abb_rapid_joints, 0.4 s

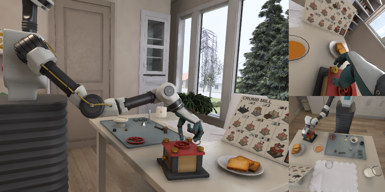R joints 41 21 66 2 -71 24, 617 -462 864, 0 0 -100, 84 -54 0, 40, tips 9 17 123, 26 71 125, 6 72 126, -10 41 60, -21 40 54. Torso joints 327. Base. Camera 69 -1126 1143, 44 89 -12, 90 -44 3
MoveAbsJ [41.2,21.2,65.7,2.0,-71.1,24.0], vmax, fine, tool0;
g_MoveTo 39.7;
Set_thumb [8.5,16.8,123.5];
Set_index [25.6,71.4,124.9];
Set_middle [5.8,71.7,125.6];
Set_ring [-10.1,41.0,59.6];
Set_little [-21.5,39.8,54.3];
Set_torso [326.6];
Set_base [0.0,0.0,0.0];

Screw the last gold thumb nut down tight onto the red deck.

MoveAbsJ [45.6,29.5,59.7,37.7,-71.4,-25.9], vmax, fine, tool0;
g_MoveTo 34.6;
Set_thumb [13.9,21.4,124.3];
Set_index [23.6,71.4,125.9];
Set_middle [5.7,71.6,125.6];
Set_ring [-10.1,40.5,63.9];
Set_little [-21.5,38.8,59.3];
Set_base [0.3,-0.1,0.1];
